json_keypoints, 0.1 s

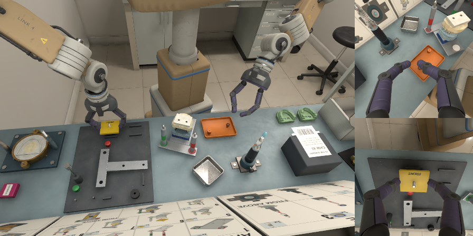R 198 -381 48, -1 0 -100, 31 95 0, 56, tips 0 -37 146, 0 36 146. L 360 31 103, 32 -59 -74, -88 -48 0, 12, tips 0 15 146, 0 -14 147. Base. Camera 677 -377 630, -55 30 -78, 44 90 4
{"right": {"points": [198.8, -380.8, 167.7, 186.0, -416.9, 47.7, 209.9, -344.3, 47.6], "thumb": [0.0, -36.7, 145.7], "index": [0.0, 36.4, 146.3]}, "left": {"points": [321.1, 101.3, 192.1, 345.5, 22.9, 103.1, 374.1, 38.4, 103.2], "thumb": [0.0, 15.0, 146.4], "index": [0.0, -14.1, 146.6]}, "base": [0.0, 0.0, 0.000]}

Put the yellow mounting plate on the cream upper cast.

{"right": {"points": [204.3, -379.0, 179.1, 194.5, -405.0, 58.4, 211.7, -345.8, 60.0], "thumb": [0.0, -23.1, 142.9], "index": [0.0, 16.5, 142.4]}, "left": {"points": [321.1, 101.2, 192.1, 345.6, 22.9, 103.1, 374.1, 38.3, 103.3], "thumb": [0.0, 15.2, 146.4], "index": [0.0, -14.8, 146.7]}, "base": [0.0, -0.2, 0.000]}
